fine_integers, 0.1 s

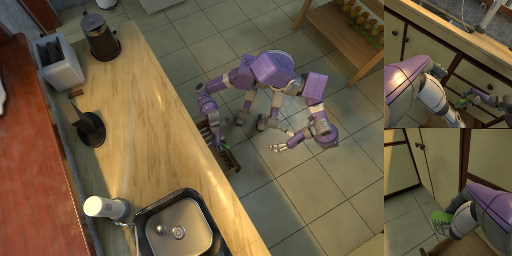R 552 -191 445, 5 59 -81, 100 -9 -1, 15, tips 15 29 125, 21 59 126, 4 59 125, -12 58 121. L 505 42 678, -18 -81 -55, -98 16 8, 96, tips 15 12 123, 21 -106 124, 4 -106 125, -13 -107 122. Camera 1020 -226 1794, -36 -14 -92, -30 95 -3
55244,-19137,44513,-19541,-17785,-6247,1452,1543,2912,12452,2103,5852,12606,373,5876,12515,-1226,5810,12123,50526,4182,67844,14952,-16784,7109,9600,1501,1195,12310,2112,-10563,12425,395,-10616,12531,-1256,-10691,12154

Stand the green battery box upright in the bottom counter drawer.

55253,-19130,42717,-19509,-17813,-6346,21,1572,5212,11653,2010,4355,12016,409,5419,12342,-1189,5512,12021,50389,4226,65945,14936,-16793,7103,9600,1500,1195,12310,2112,-10563,12425,394,-10616,12531,-1257,-10691,12154
